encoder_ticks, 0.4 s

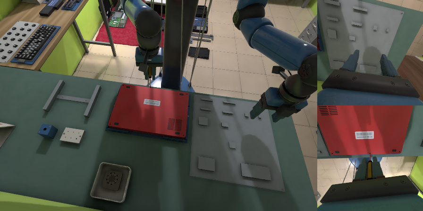R joints -27 -8 115 0 -107 -162, 348 -82 119, 0 -1 -100, 16 -99 1, 18. L joints 17 9 98 0 -108 -17, 473 337 136, 0 1 -100, 0 100 1, 63. Torso joints 788. Base. Camera 789 14 633, -51 -7 -86, -16 99 2
1743,1956,3360,2043,828,201,18,2241,2156,3168,2045,823,1853,63,788,0,0,2048

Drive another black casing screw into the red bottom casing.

1726,1951,3361,2049,831,145,0,2241,2156,3169,2045,823,1853,63,788,0,0,2048
